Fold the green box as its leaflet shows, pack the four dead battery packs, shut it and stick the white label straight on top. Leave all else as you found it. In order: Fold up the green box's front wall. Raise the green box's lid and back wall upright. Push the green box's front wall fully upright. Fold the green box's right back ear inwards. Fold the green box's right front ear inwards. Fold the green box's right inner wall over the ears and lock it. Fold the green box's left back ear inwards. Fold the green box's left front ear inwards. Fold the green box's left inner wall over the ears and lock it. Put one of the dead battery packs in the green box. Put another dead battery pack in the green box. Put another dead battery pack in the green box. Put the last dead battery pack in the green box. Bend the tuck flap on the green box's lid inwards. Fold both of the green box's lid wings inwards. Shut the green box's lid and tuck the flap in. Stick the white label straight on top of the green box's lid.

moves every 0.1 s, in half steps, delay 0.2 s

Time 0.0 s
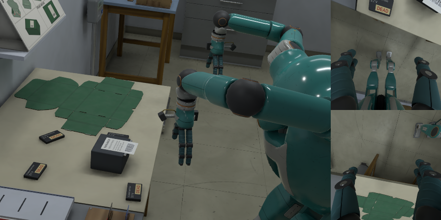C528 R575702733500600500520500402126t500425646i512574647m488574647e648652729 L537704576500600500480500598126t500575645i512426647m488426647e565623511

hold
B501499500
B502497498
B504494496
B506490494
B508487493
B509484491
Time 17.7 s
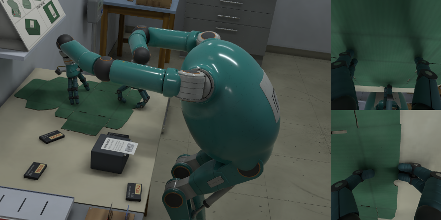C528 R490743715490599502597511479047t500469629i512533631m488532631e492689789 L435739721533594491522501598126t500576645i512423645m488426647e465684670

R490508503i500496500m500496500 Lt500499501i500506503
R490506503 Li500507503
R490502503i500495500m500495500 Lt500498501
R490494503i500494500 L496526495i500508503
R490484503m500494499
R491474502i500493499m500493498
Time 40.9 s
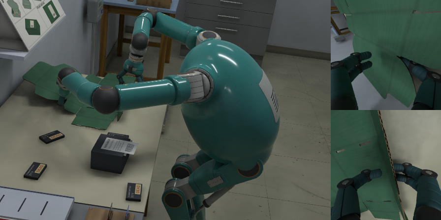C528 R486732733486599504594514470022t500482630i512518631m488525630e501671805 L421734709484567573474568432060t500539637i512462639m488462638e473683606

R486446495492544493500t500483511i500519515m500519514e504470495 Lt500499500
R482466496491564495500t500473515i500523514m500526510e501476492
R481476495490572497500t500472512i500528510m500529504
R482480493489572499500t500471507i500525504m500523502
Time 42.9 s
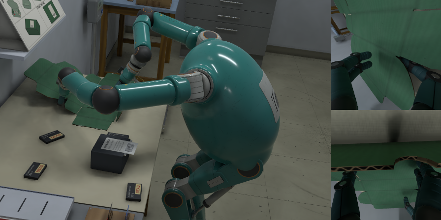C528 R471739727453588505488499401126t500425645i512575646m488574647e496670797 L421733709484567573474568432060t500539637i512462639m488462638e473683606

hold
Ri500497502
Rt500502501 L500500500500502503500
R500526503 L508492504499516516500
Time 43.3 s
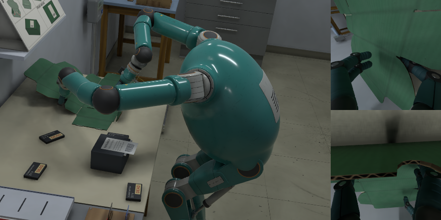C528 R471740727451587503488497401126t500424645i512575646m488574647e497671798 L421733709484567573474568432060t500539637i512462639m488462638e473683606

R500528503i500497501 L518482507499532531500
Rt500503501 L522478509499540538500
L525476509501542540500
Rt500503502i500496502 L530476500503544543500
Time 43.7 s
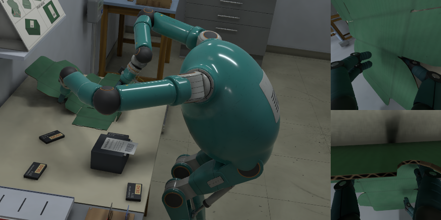C528 R471740727451587503488497401126t500424645i512575646m488574647e497671799 L424731709485565574458563435060t500539637i512462639m488462638e474684604

Rt500504502 L536476488505544546500
L538474481507544548500
Ri500495502 L536474478507544545500
L536476475507546542500t500499500
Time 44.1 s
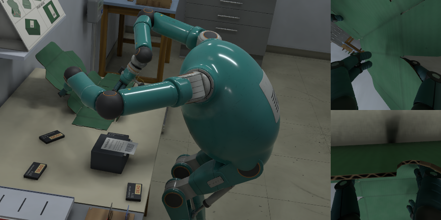C528 R471740727451587503488497401126t500424645i512575646m488574647e497671798 L431726709489559580422544456060t500539637i512462639m488462638e477686599

Rt500505502 L539478475508546540500
L540482474509544538500
L544486476510542535500t500497499
Ri500494502 L548490481506532524500t500496499
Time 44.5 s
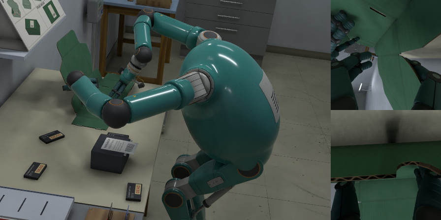C528 R470740727451587503488497401126t500423645i512575646m488574647e497671798 L440721703498552586402518487062t500542638i512462639m488462638e484689592

Rt500506502 L547494486501518512500i500501499m500501499
L548500491499510506500t500493499i500503500m500503500
L549506492497506500500t500489498i500506499m500506499
Ri500493503 L552508493t500485497i500509499m500509499
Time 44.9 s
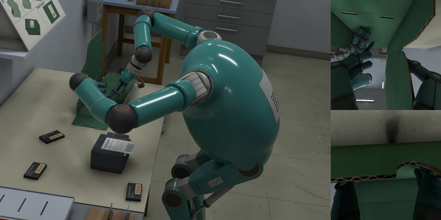C528 R470740727451587503488497401126t500424645i512575646m488574647e497671798 L450719699509548587401499510062t500541638i512462639m488462638e489690587

L552512493496504498500t500487497
Rt500507503 L545516490t500491497i500505499m500505499
Ri500492504 L537520492t500495498i500502499m500502499
L532522496498502497500t500494497
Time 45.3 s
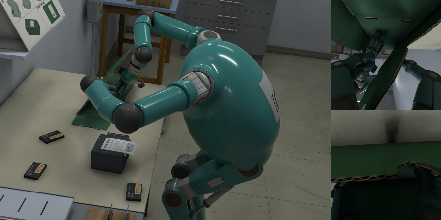C528 R470740727451587503488497401126t500424645i512576646m488574647e497671798 L463720697512550586401499514044t500532636i512471637m488471637e494685582

Ri500491504 L528522496t500494497i500499499m500499499
L520518497t500500497i500493499m500492499
Rt500507502i500490503
Lt500495496i500494499
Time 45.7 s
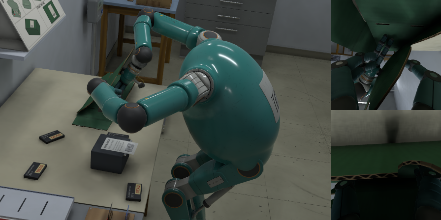C528 R471740727451587503488497401126t500424645i512576646m488574647e497671798 L467723696511550586401498514050t500539637i512472637m488472636e496684581

Lt500491497
Ri500489504 L503512498t500489497
Rt500508503 Lt500488497
Lt500487497
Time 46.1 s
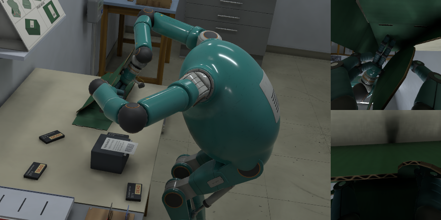C528 R471740727451587503488497401126t500424645i512576646m488574647e497671798 L469723696512550586401498515062t500544635i512465636m488465636e496684581

Ri500488505 Lt500487497
Ri500487505 L500508497t500488500i500497503m500498503
L476492498501500494500t500487500
L447476500502498496500t500488502i500496506m500496506
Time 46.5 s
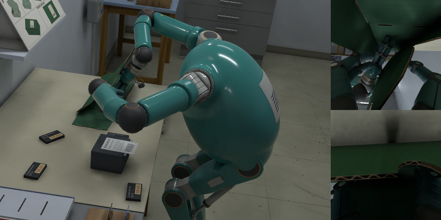C528 R471740727451587503488497401126t500424645i512576646m488574647e497671798 L469723696512550586401498515061t500542634i512465635m488464636e496685581

Rt500509504i500487505 L427476503503494500500t500493504
L421486505503494500500i500498504m500497504
Ri500486505 L431500505503494500500t500503508i500496506m500496506e476518521
Ri500486504 L448514502504496502500t500504507e484514515
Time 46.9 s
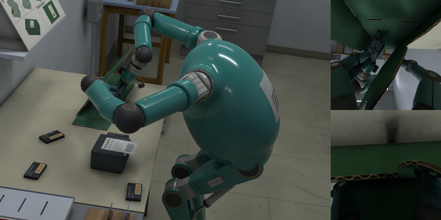C528 R471740727451587503488497401126t500424645i512576646m488574647e497671798 L459719697511549586401499514054t500531637i512460641m488460641e493687583

Ri500485504 L468534502503504508500e487528515
L484550505500508513500t500502502m500500501e491532512
L493554508493500518500t500502501
Rt500510504i500485505 L500552510486488521500t500503500
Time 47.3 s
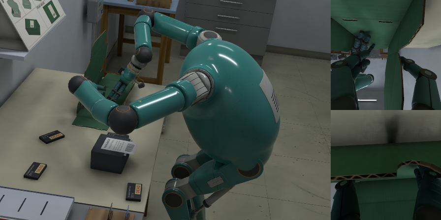C528 R471740727451587503488497401126t500424645i512575646m488574647e497671798 L448722697510547588401496513063t500536645i512456646m488456646e489692587

Rt500510503i500484505 L503546510481482522500t500504500
L502536509483484521500t500504500
L501526504487490513500t500504500
R501520504505500494500t500510502i500486503m500496500 L498520501488494504500t500503500
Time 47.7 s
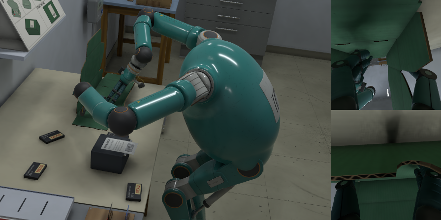C528 R471740727451587503488497401126t500424645i512575646m488574647e497670798 L448733699497556583402482509067t500540646i512456647m488456647e488691588

R497482510504504482500t500515501i500484502m500488500 L496526498t500502500
R497438512501506469500t500514500i500485501 L498532497t500502500
R498408497495512458500t500509499i500489499m500490499 L498532497
R509408475490520447500t500505499i500491499m500490499 Li500498502
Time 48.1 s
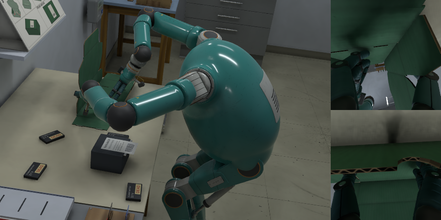C528 R471738728457590504487498401120t500431647i512568647m488569647e497669799 L448735700490561579403477505071t500544646i512457645m488456647e487688588

R518426451489524450500t500505500i500489500m500489500
R523448432491526462500t500505500i500490500m500488500 Li500497503
R527474414493530478500t500506500i500495500m500495500e477480427
R530494401497534492500t500507500i500496500m500495500 Li500496504
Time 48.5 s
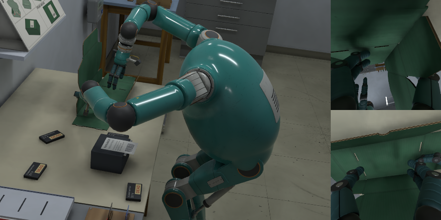C528 R474720723490599502473499404096t500441646i512554647m488555647e497660795 L448735701491561579402479505072t500546646i512458645m488456647e487689588

R530506398499534498500t500502500i500499500m500499500
R528510402498532501500t500507501i500490500m500490500 Lt500499499i500495503
R519518423498524501500t500501500i500499500m500498500
R510524447500512500500i500499500m500499500 Li500494503
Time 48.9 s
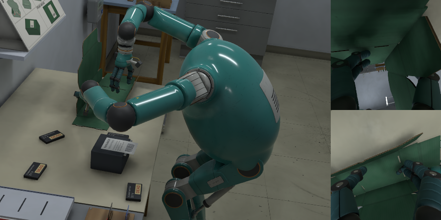C528 R481717702500600500451500413083t500448646i512548647m488549647e492657777 L449735700491561579402479505072t500546646i512458646m488456647e487689588

R502520473499504498500t500501499i500503500m500503500 Lt500499500i500493503
Ri500502500
Li500492502
Rt500501500 L496532498t500499501
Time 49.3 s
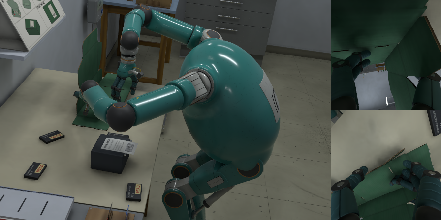C528 R484720690500600501441500419079t500450646i512545647m488546647e490658765 L448735700491561579402479506071t500545645i512458646m488456647e487689588

R497506502
R498528501 L496530498i500491502
R497550500 L496526498t500498500
R493556500500498500500e495520496
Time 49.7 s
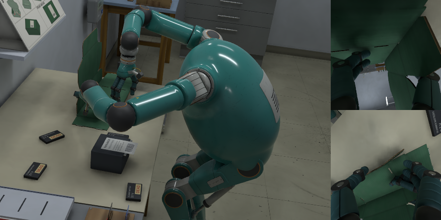C528 R484721690500600500441500419078t500452645i512546647m488547647e490659765 L448735700491561579402479505071t500545645i512458647m488456647e487689588

R487548500500492500500e496520501 Li500491501
R483528501500478500500e496518498 Lt500499500i500491501
R481514502500462500500
R485504504501454502500
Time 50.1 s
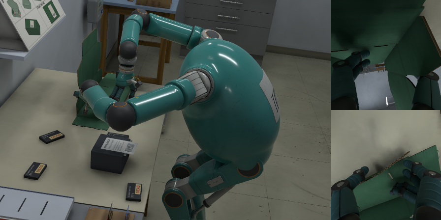C528 R483731690499600500443500418077t500452645i512546647m488547647e489664764 L448735700491561579402479505071t500544646i512457647m488456647e487688588

R493502508501450502500 Lt500500499i500491501
R506500511500448500500 Lt500501500
R516502518502446499500
R523502523502446499500
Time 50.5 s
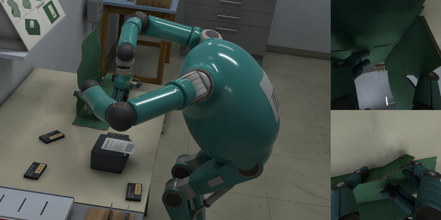C528 R481733690499600500472500404077t500452645i512547647m488547647e488666765 L448735700491561579402478505071t500544645i512456647m488456647e487688588

R523502530500450500500e502500532
R522502536500460500500e505496536 Lt500499500
R519502538502470499500e505498536 Li500490500
R513502533500480497500t500499500e506500534
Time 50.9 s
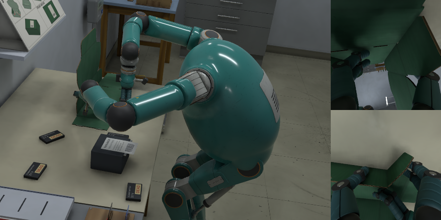C528 R486733695499600500512500401077t500453646i512548647m488547647e489667770 L448735700491561579402478505073t500546645i512456647m488456647e487688588

R507498522
R500486497500504500500i500499500
R498470474500510500500
R496450465502512499500
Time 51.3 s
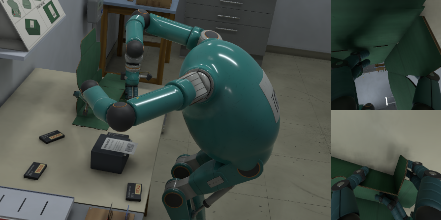C528 R489733702499600500527500404078t500452646i512548647m488547647e490667777 L448735700491561579402478505073t500545645i512456646m488456647e487689588

R496436478500510500500 Lt500499500
R495438526500490500500 Li500491502
R493452579499468498500
R490472609500456497500e528498605
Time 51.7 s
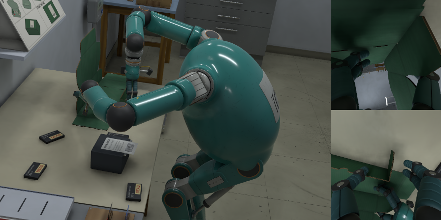C528 R489722696499600500519500402078t500452646i512547647m488547647e490661772 L448735700490561579402478505073t500545645i512456646m488456647e487689588

R490488614502452499500e535504604 Lt500498500
R488496615503452500500e543512608
R488498618503452500500e551514602
R486500617502450499500
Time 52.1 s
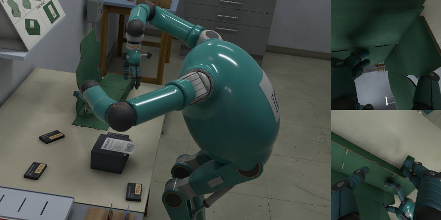C528 R487715720499600499551500414078t500452646i512547647m488547647e499661798 L448735700491561579402478505072t500545645i512456646m488456647e487689588

R482502615502450499500
R470508612503450500500 Lt500499500
R457514609503448500500
R451518606502448499500e551518549
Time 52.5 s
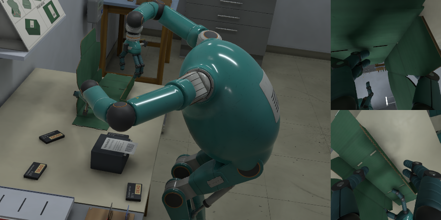C528 R484715746499600499579500439078t500452646i512547647m488547647e512665818 L448735700491561579402478505072t500545645i512456646m488456647e487689588

R447518604502448499500e545510539
R445522598503446500500
R443528587498448501500
R440542564477452500500
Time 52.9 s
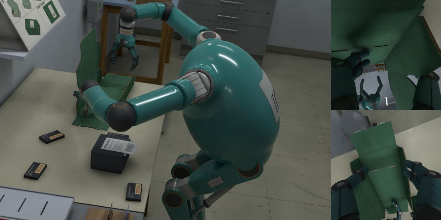C528 R475718766500600499595500469078t500452646i512547647m488547647e520668826 L448735700491561579402478505072t500545645i512456646m488456647e487689588

R442554542457458500500
R448554525453466501500
R456546511460474501500
R474526502478484501500
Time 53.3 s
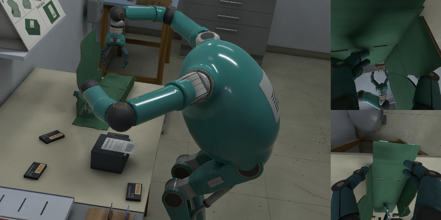C528 R462726780502598482600498505078t500452646i512547647m488547647e525675830 L448735700491561579402478505072t500545645i512456646m488456647e487689588

R490510500
hold
hold
hold
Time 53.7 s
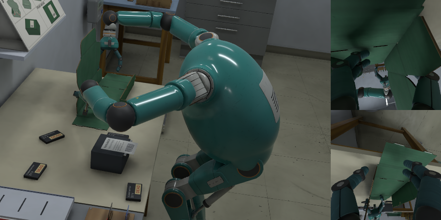C528 R457732781506593464598501517078t500452646i512547647m488547647e523681829 L448735700491561579402478505072t500545645i512456646m488456647e487689588

Li500490501
R500502500
hold
hold
hold
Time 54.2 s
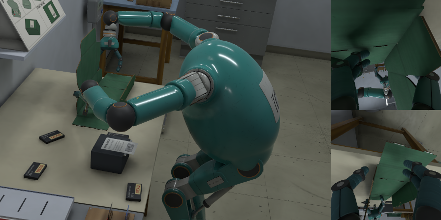C528 R457732781505593465599501517078t500452646i512547647m488547647e524681829 L448735700491561579402478505072t500545645i512456646m488456647e487689588

R499506473500496500500 L500526497497500510500
R505512451502492499500 L502522496498500514500
R524512459504490499500e499492498 L502524496499500511500
R543506477508490501500e520486513
R553502480512488503500e520486513
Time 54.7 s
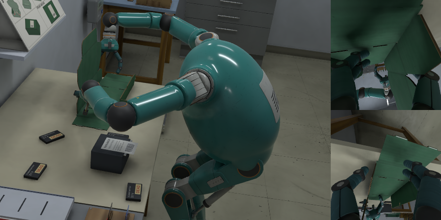C528 R458734775507594466598501521078t500452646i512547647m488547647e522681828 L448734700488560579403474505072t500545645i512456646m488456647e488688588

R551502468515484503500 L499526498496500505500t500499500
R539500449512482503500t500501500 Lt500501500
R524500436506482501500 Lt500501500
R505500431
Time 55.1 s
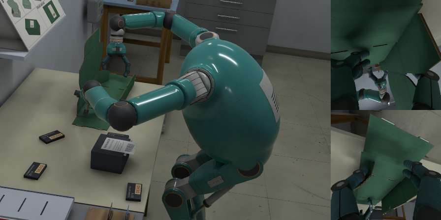C528 R468734770507596475596501529078t500451646i512547647m488547647e524679830 L448734700488560579404474505072t500544645i512456646m488456647e488688588

R496500442
R508500507499502498500
R528498572499510498500
R547500590497524500500e598476561 Lt500499500
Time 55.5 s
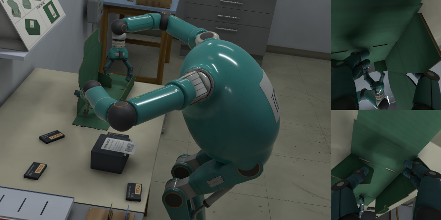C528 R472734757508597478593501537077t500452646i512547647m488547647e519680826 L448734700488560579404474505073t500546645i512456646m488456647e488688588

R557506574494538499500e606470555
R562508535494544499500 Li500490502
R558506496496544498500
R529504465493538498500
